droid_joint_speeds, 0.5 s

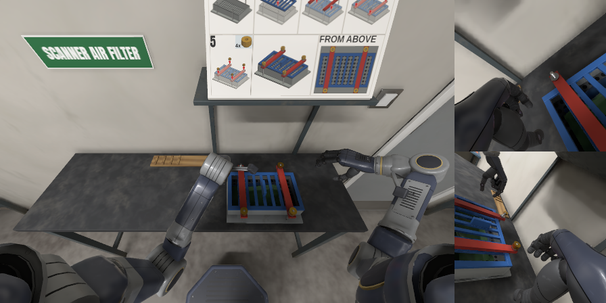R joints 62 38 -21 77 76 -106 -73, 453 -378 181, 21 31 -93, 53 76 38, 65, tips 15 7 124, 21 86 126, 4 87 125, -12 87 122, -28 89 109. L joints -29 21 -6 103 -17 -92 29, 465 9 132, -1 0 -100, -100 2 1, 24, tips 15 -19 124, 15 -74 126, 6 -44 74, -10 -40 66, -21 -39 59. Torso joints 686. Base. Head 0 49. Camera 111 -2 685, 66 0 -75, 0 -100 0

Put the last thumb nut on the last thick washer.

[0.00, 0.00, 0.00, 0.00, 0.00, 0.00, 0.00, 0.33, 0.000, 0.000, 0.000, 0.000, 0.000, 0.000, 0.000, 0.000, 0.000, 0.000, 0.000, 0.000, 0.000, 0.000, 0.000, 0.05, 0.29, 0.20, -0.57, -0.27, 0.13, 0.40, 0.74, 0.000, 0.000, 0.000, 0.000, 0.000, 0.000, 0.000, 0.000, 0.000, 0.000, 0.000, 0.000, 0.000, 0.000, 0.000, 0.000, 0.000, 0.000, 0.000, 0.00, 0.00]
